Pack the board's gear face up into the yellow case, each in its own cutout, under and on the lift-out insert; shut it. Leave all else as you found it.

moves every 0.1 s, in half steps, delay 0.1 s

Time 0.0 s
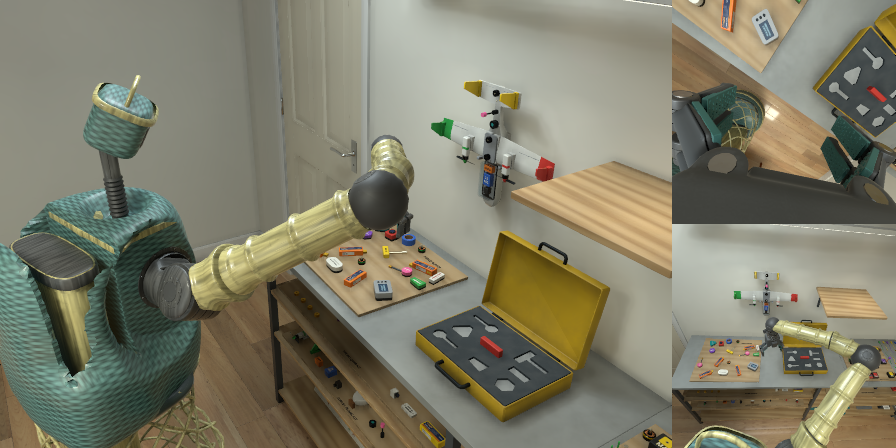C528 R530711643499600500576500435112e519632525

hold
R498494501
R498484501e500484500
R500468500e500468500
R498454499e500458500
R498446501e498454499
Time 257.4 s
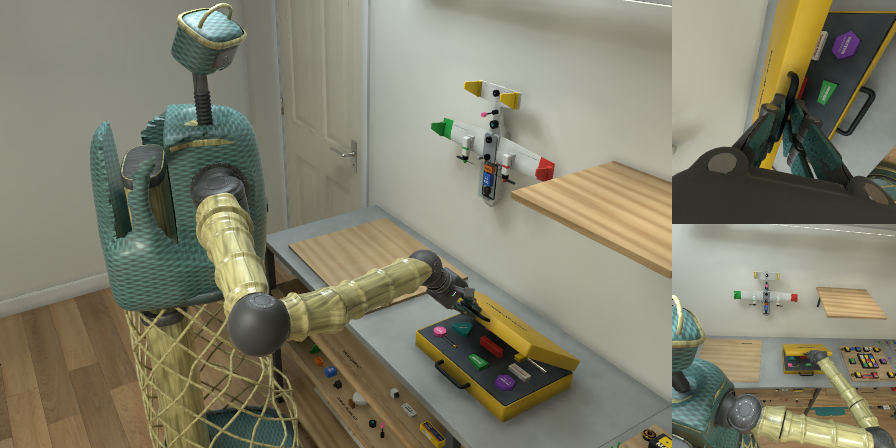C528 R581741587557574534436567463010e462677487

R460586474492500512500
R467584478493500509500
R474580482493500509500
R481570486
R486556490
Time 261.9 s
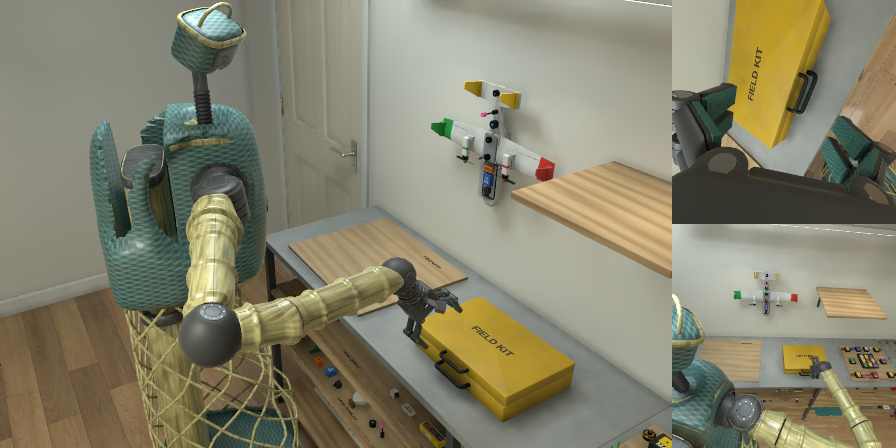C528 R561743575550582529429558459112e440679483

hold
hold
hold
hold
hold
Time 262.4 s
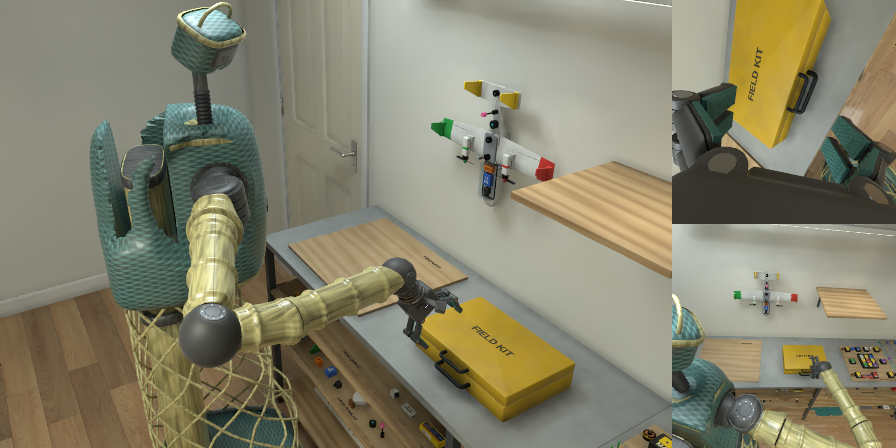C528 R561743575550582529429558459112e440679483

hold
hold
hold
hold
hold
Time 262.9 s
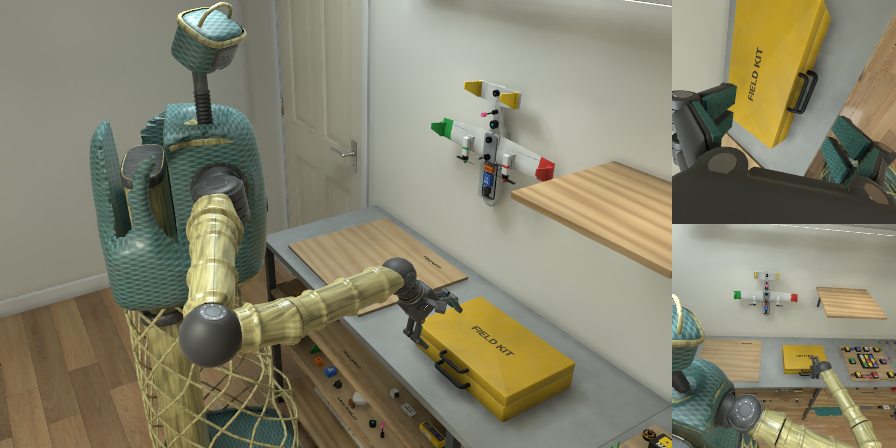C528 R561743575550582529429558459112e440679483

done
